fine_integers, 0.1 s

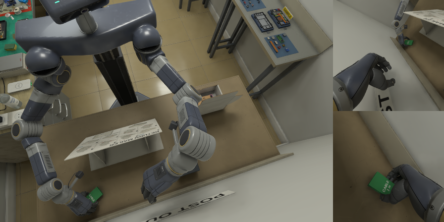R 632 -258 24, 0 0 -100, 86 51 0, 47, tips 16 10 125, 21 72 125, 4 71 126, -13 71 122, -28 67 109. L 645 100 399, 42 0 -91, 1 100 0, 30, tips 16 -24 125, 21 -69 125, 4 -69 126, -13 -70 121, -27 -72 109. Base. Camera 610 116 983, -33 13 -94, 29 96 3
63156,-25762,2405,15483,27329,-11,4653,1600,1022,12451,2081,7210,12535,427,7138,12558,-1272,7075,12180,-2753,6730,10910,64516,10045,39936,98,27064,-31,3031,1555,-2410,12467,2137,-6942,12530,367,-6939,12562,-1282,-6973,12134,-2745,-7178,10899,0,0,0

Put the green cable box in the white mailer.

62992,-25799,5714,15473,27322,-29,3172,1515,2501,12333,2066,6499,12414,454,6603,12430,-1247,6908,12197,-2747,6711,10907,64484,10066,39943,91,27061,-36,3067,1554,-2360,12468,2161,-6907,12531,415,-6908,12526,-1276,-6915,12127,-2755,-7153,10900,5,1,-1
